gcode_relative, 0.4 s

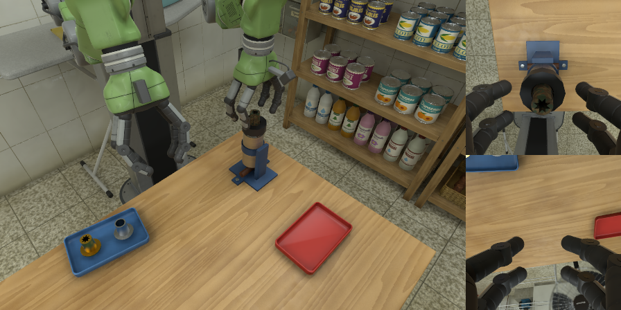R 588 -259 250, 42 -4 -90, 11 99 1, 38, tips 18 -27 146, 18 27 146, -18 27 146, -18 -27 146. L 537 1 196, 0 0 -100, 5 -100 0, 66, tips 18 41 147, 18 -41 147, -18 -41 147, -18 41 147. Base. Camera 953 -398 625, -55 45 -70, 63 78 0

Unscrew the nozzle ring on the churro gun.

T1 G91 G1 X0.0 Y0.3 Z0.1 A0.0 B0.0 C0.0 S37.9
T2 G91 G1 X0.5 Y1.4 Z-29.9 A0.2 B0.1 C-0.7 S50.8
T2 M100 (thumb) 0.0 -6.3 0.0
T2 M100 (index) 0.0 5.8 0.0
T2 M100 (middle) 0.0 5.8 0.0
T2 M100 (ring) 0.0 -5.8 0.0
